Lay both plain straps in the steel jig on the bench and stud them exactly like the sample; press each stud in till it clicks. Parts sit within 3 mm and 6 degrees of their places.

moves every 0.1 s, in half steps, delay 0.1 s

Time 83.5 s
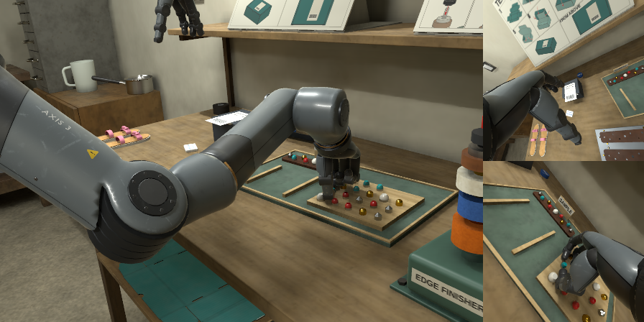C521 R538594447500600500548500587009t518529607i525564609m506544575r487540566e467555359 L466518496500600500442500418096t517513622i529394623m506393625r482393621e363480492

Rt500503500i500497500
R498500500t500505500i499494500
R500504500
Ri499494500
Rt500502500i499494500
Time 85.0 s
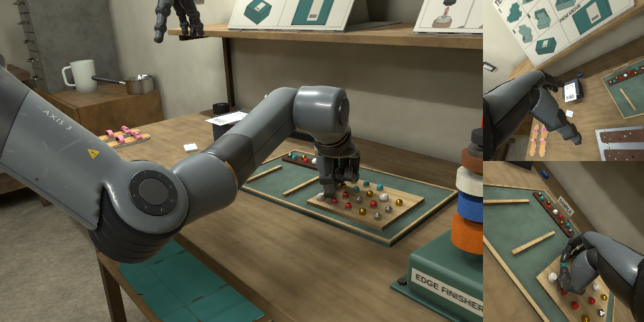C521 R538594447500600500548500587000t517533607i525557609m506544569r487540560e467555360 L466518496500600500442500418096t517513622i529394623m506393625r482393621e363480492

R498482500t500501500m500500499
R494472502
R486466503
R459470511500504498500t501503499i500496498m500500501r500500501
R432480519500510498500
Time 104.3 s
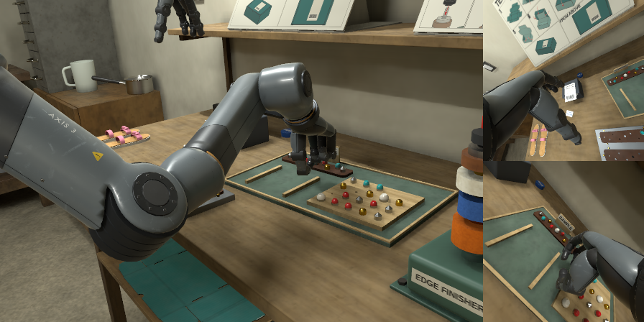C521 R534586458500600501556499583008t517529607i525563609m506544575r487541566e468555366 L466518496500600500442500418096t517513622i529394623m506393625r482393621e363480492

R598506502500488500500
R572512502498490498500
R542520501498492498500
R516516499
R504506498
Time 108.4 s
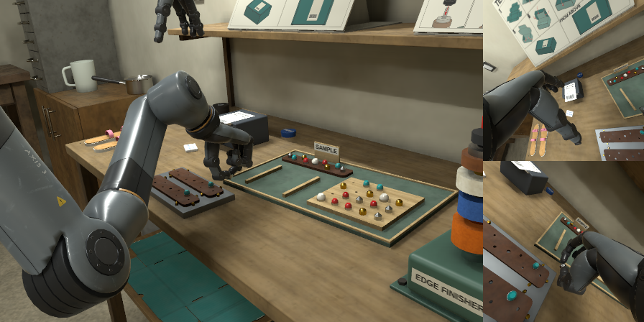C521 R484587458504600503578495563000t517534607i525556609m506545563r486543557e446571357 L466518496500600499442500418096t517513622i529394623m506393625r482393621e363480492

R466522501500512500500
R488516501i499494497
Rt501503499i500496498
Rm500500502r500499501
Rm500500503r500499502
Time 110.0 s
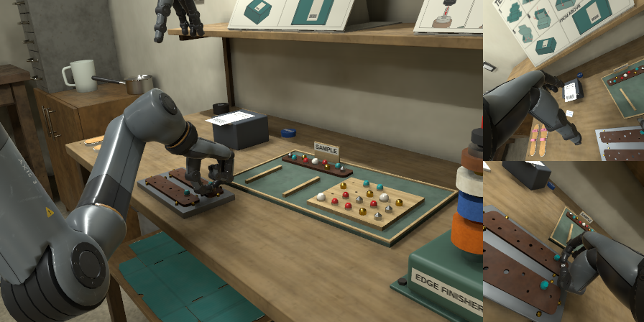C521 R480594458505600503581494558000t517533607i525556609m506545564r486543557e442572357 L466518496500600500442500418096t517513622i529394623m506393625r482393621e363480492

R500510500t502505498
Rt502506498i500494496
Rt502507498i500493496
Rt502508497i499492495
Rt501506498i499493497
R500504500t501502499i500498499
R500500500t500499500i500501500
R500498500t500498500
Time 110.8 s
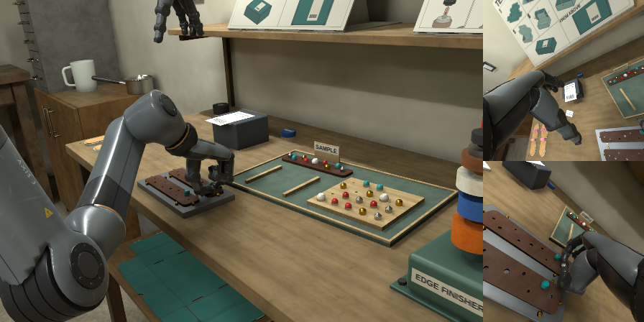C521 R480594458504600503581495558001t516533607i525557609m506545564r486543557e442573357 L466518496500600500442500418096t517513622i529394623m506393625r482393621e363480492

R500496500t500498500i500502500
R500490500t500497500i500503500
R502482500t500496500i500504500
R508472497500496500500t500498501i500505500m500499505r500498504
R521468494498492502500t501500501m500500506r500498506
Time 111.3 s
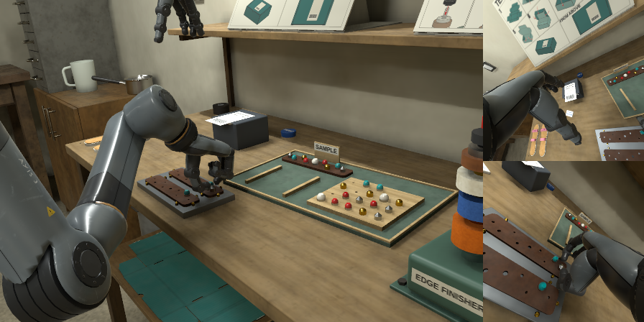C521 R480590458505600503580495559008t516529607i525561609m506544565r487542558e443572357 L466518496500600499442500418096t517513622i529394623m506393625r482393621e363480492

R551476484498488502500m500500506r500498507
R580486474500486502500m500500506r500499505e538476475
R593494467500484502500r500500504
R597498465500484500500m500500503
R597500467500486500500m500500502
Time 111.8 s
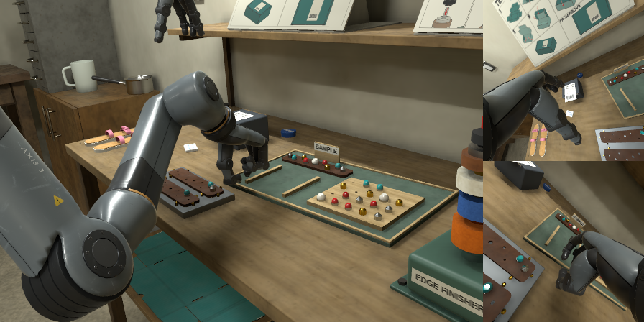C521 R498586452503600502573497569008t517530608i525563609m506544573r487540566e450567353 L466518496500600500442500418096t517513622i529394623m506393625r482393621e363480492

R595500469498486500500
R595498469498484500500
R595500467500484502500
R595500465500486502500
R597498467498486500500
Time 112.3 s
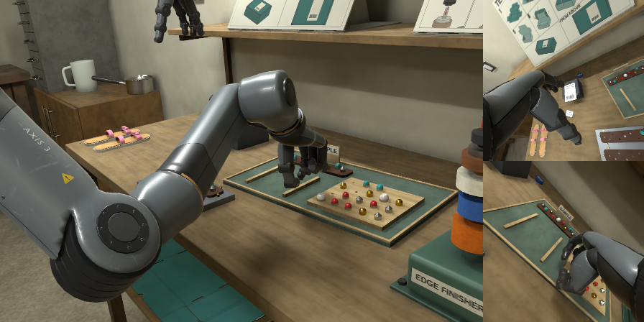C521 R527587442501600501561499580008t517530608i525563609m506544575r487541566e462557350 L466518496500600500442500418096t517513622i529394623m506393625r482393621e363480492

R595502467498486500500
R591504469500486500500
R568512477500488500500
R539518487500490500500
R515514493
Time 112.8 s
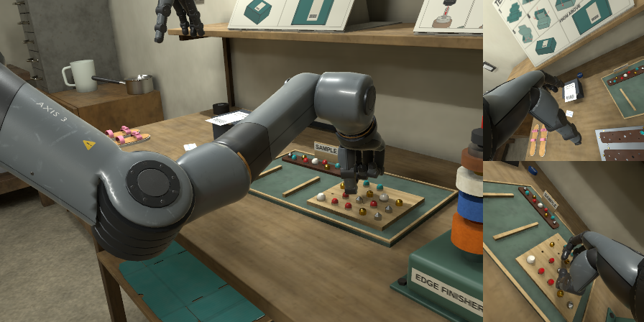C521 R547589436499600500550500587008t517530608i525563609m506544575r487541566e471550355 L466518496500600500442500418096t517513622i529394623m506393625r482393621e363480492

hold
R500500500
R500500500
R500502500
R500516500
R498530500t500502500i500497500
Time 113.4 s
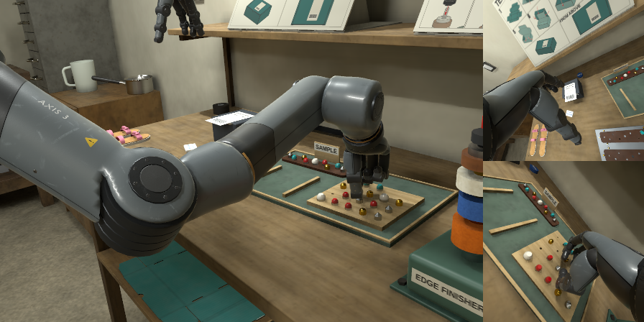C521 R548590436500600501550500587008t517530608i525563609m506544575r487541566e470550355 L466518496500600500442500418096t517513622i529394623m506393625r482393621e363480492

R498524500t500504500i500495500
R500512500t500504500i500495500
Rt500503500i500495500
Rt500502500i500495500
Rt500499499i500499499
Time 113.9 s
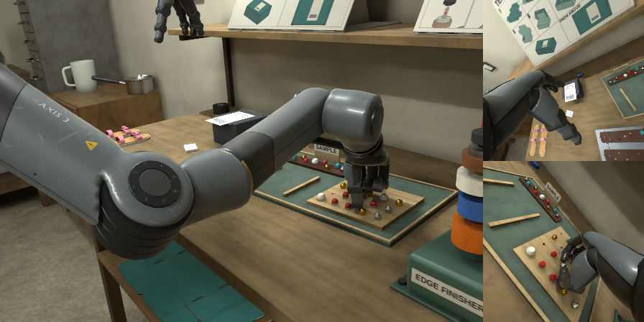C521 R548594436500600500550500587001t517533608i525558609m506544575r487541566e470551356 L466518496500600500442500418096t517513622i529394623m506393625r482393621e363480492

Rt501501498i500498497m500500498r500500499
Rt501504497i500496496m500500497r500500497
Rt501505498i500496498m500500497
Rt501505498i500495498m500500497r500500497
Rt501503499i500497499m500500497r500500497
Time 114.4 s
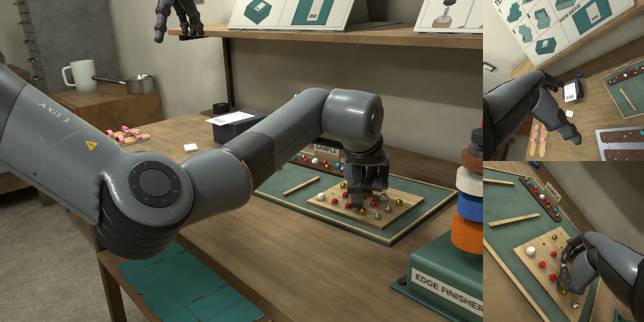C521 R548595436500600500550500587000t517534606i525557608m506544572r487541564e470551356 L466518496500600500442500418096t517513622i529394623m506393625r482393621e363480492

Rt500502500i500497499m500500497
Rm500500497r500500497
Rm500500497r500501498
Rr500501498
R498496500
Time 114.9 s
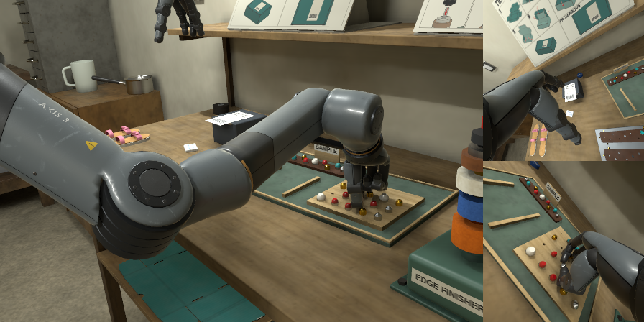C521 R548594436500600500550500587001t517533607i525557609m506544567r487541559e470551356 L466518496500600500442500418096t517513622i529394623m506393625r482393621e363480492

R498490500
R500484500
R496474502m500500501r500500501
R486466503
R453470508500504500500
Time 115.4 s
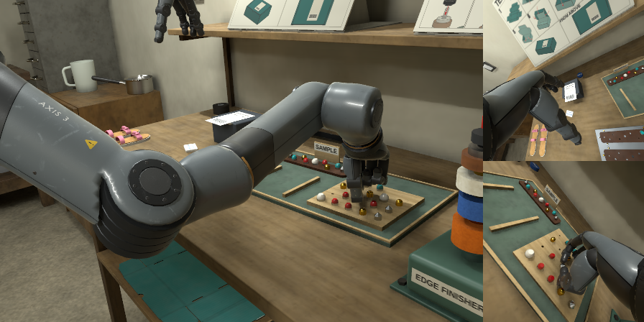C521 R547590436500600500550500587000t517534607i525556609m506544567r487542559e470550354 L466518496500600500442500418096t517513622i529394623m506393625r482393621e363480492

R421480514500508498500
R402490516500512498500t501503499i500497499
R396496518502514500500i500496499
R396500520502514500500t501504498i500496498m500500499r500500499
R398502520500514500500t501505498i500495497m500501498r500501498
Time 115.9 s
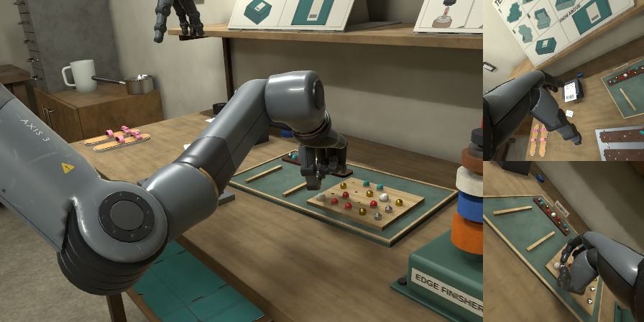C521 R524586440502600501558498581000t517533607i525556609m506544567r487542560e460558345 L466518496500600499442500418096t517513622i529394623m506393625r482393621e363480492

R396502520500514500500m500500497
R396500520502514500500t501506498i499494497m500501498r500501498
R396498518502514500500m500500498
R396500518500514500500t501507498
R396500520500514500500m500500499
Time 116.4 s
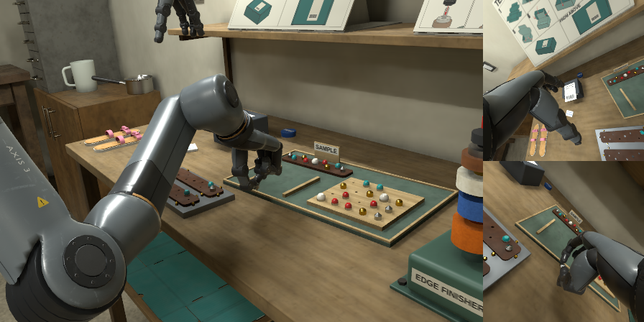C521 R499586444503600502568496573000t517534607i525556609m506545564r486543557e450565344 L466518496500600499442500418096t517513622i529394623m506393625r482393621e363480492

R398502520500514500500
R404504517500514500500
R415506515502514500500
R443516512502512500500
R469522506500510500500
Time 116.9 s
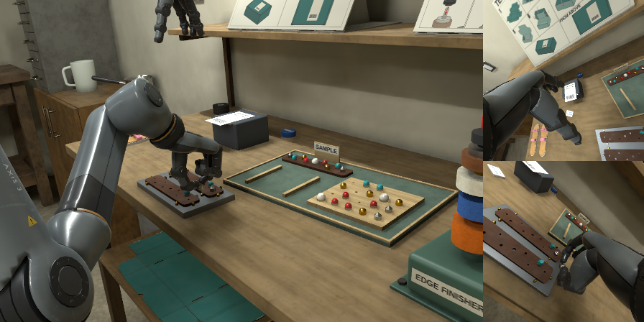C521 R471587449504600503578495562000t517534608i525556610m506545563r486543557e438572348 L466518496500600500442500418096t517513622i529394623m506393625r482393621e363480492

R488516501
Rt502504498i500495497
Rt501503499i500496498m500500501r500499501
Rm500500502r500499502
R500500500m500499503
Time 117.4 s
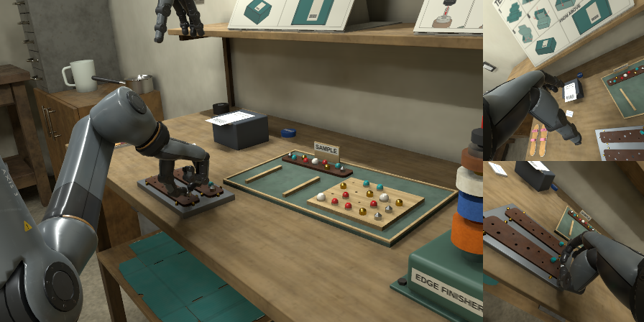C521 R468590450504600503581495559000t517534608i525556610m506545564r487542557e437573349 L466518496500600500442500418096t517513622i529394623m506393625r482393621e363480492

R500504500r500500502
R498508502
R498512502
R498514500
R498510500
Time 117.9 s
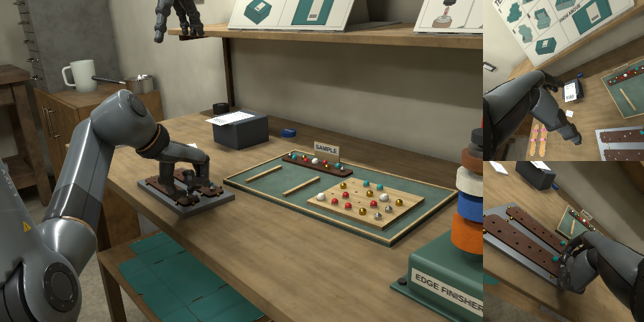C521 R468592450504600503580495559000t517534608i525556610m506544566r487542560e436573348 L466518496500600500442500418096t517513622i529394623m506393625r482393621e363480492

R500504500m500500501r500499500
Rt501504498i500496497
Rt501503499
Rt501504498i499495496
R500506500m500501499r500501499
R500510500m500501498r500501498
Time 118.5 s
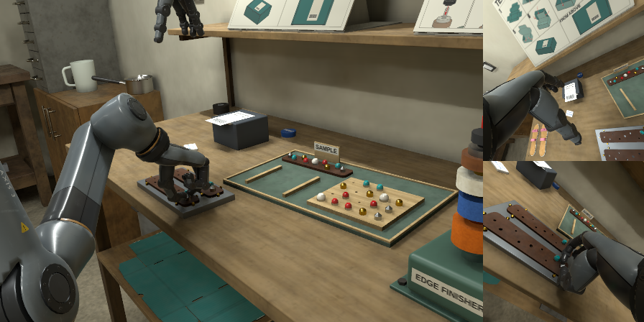C521 R468593450504600503580495559000t517534607i525556609m506544567r487541560e436573348 L466518496500600500442500418096t517513622i529394623m506393625r482393621e363480492

Rt501505499m500500498
Rt501506499i499493497m500500498r500501498
Rt501507499i499492496
Rt502508498i499491495
Rt501506498i499493496
R500504500t501502500i500497499
R500500500t500499500i500501500
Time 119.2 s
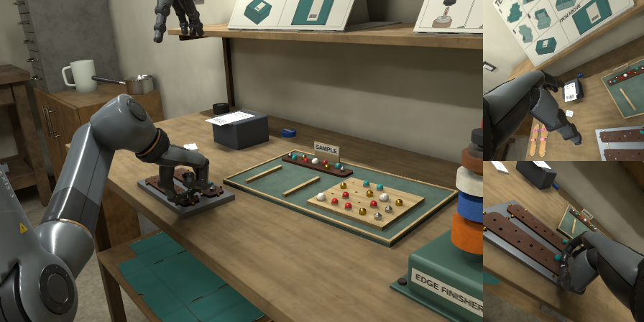C521 R468593450504600503580495559000t517534607i525556609m506545564r486543557e436573348 L466518496500600500442500418096t517513622i529394623m506393625r482393621e363480492

R500498500t500498500
R500496500t500497500i500503500
R500490500t500497500i500504500m500500501r500500501
R502482500t500497500i500506500m500499505r500499504
R510476501m500499507r500499505
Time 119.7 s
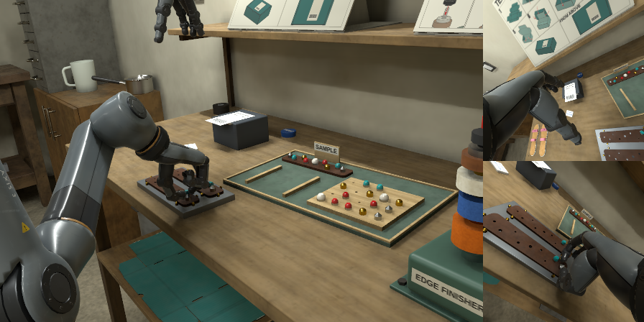C521 R468591450504600503581495559006t517530607i525561609m506544566r486543558e436573349 L466518496500600500442500418096t517513622i529394623m506393625r482393621e363480492

R524472502500498500500t500499501m500499507r500499505
R558480503498496502500m500500505r500499505e533488509
R590490503m500500503r500499504e543484509
R606496502500496502500r500499503
R608498502500496500500m500500501r500499502
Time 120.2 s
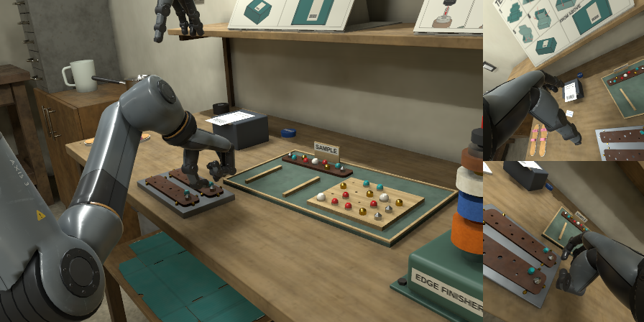C521 R486587451502600502579497562008t517529608i525563609m506543574r487541566e445570351 L466518496500600500442500418096t517513622i529394623m506393625r482393621e363480492

R606498502500496500500
R606500502
R606500502498498500500
R606500502498496500500
R608500502500496500500
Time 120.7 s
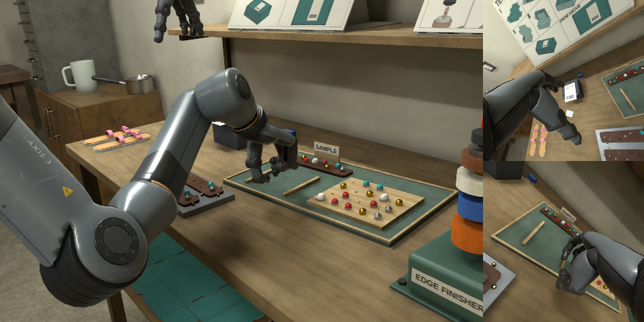C521 R515587452501600501577499564008t517529608i525564609m506543574r487540567e457564357 L466518496500600500442500418096t517513622i529394623m506393625r482393621e363480492

R608500502500498500500
R606502502500498500500
R600504502500496500500
R576512500
R546518502500498498500
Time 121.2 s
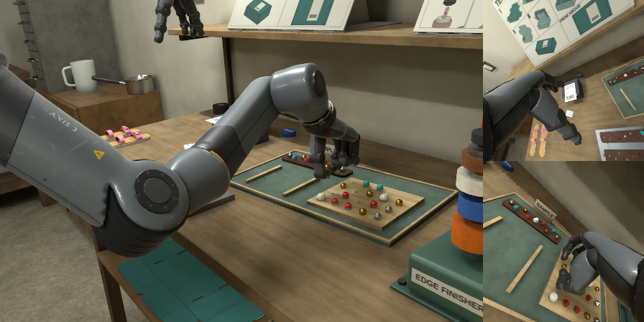C521 R542588452499600500575500567008t517529608i525564609m506543574r487540567e467555367 L466518496500600500442500418096t517513622i529394623m506393625r482393621e363480492

R518514499
hold
hold
R500500500
R500504500
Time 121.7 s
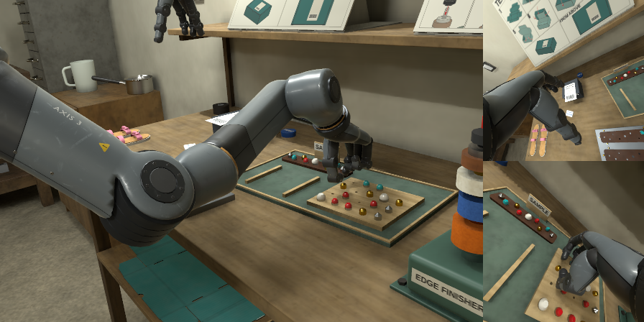C521 R544589452500600500574499567008t517529608i525564609m506543574r487540567e468555368 L466518496500600500442500418096t517513622i529394623m506393625r482393621e363480492

R500516500
R500528500t501502500i500497500
R500524500t501505500i500495500
R500512500i499495500
Rt500503500i500494500
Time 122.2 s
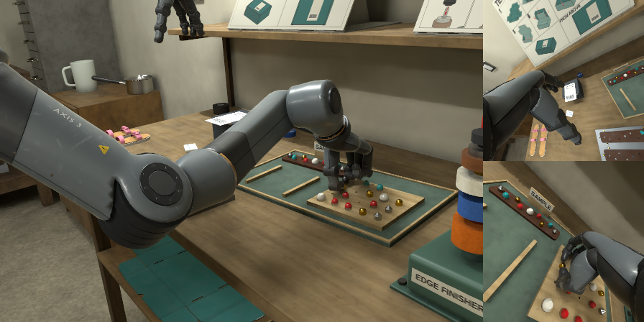C521 R544594452500600500574499567002t518533608i525559609m506543574r487540567e467556368 L466518496500600500442500418096t517513622i529394623m506393625r482393621e363480492

R498500500t500499500i500494500
Rt500498499i500499499
Rt500502498i500498497m500500499r500500499
Rt501505498i500497497m500500497r500500497
Ri500496498
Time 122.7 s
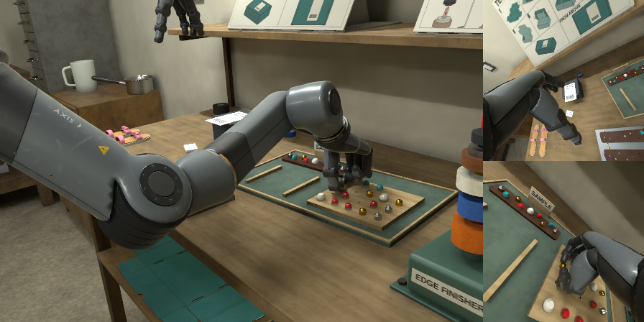C521 R544594452500600500574499567000t517533607i525557608m506543573r487540565e467556368 L466518496500600499442500418096t517513622i529394623m506393625r482393621e363480492

Ri500495498m500500497r500500497
Rt500502499i500496498m500500497r500500497
Rt500501500i500497499m500500497r500500497
Rm500500497
R500498500m500501498r500501498
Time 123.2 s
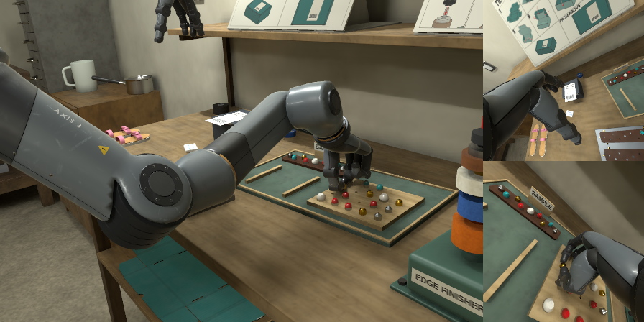C521 R544594452500600500574499567000t517533607i525556609m506544568r487540561e467556368 L466518496500600499442500418096t517513622i529394623m506393625r482393621e363480492

R500492500i500497498
R498484500
R494472500t501503499i500496498
R486468501
R453472508
